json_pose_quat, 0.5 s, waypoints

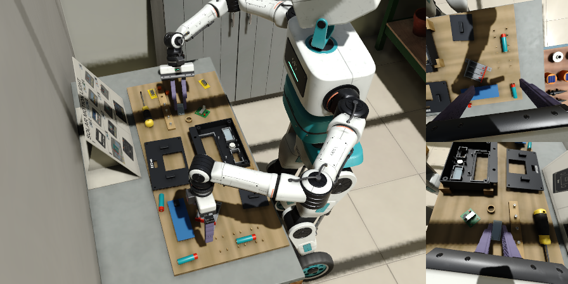R 504 -215 892, 3 50 -87, 100 -6 0, 25. L 526 365 984, 0 0 -100, -8 100 0, 128. Base. Camera 665 1165 2312, -13 -63 -76, -98 20 0
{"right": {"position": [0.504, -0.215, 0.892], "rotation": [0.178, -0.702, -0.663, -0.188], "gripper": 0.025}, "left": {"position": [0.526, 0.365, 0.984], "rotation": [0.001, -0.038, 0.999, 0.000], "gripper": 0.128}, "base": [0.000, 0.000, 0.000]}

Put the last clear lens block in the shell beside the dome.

{"right": {"position": [0.501, -0.209, 0.913], "gripper": 0.001}, "left": {"rotation": [0.000, -0.036, 0.999, 0.000]}}
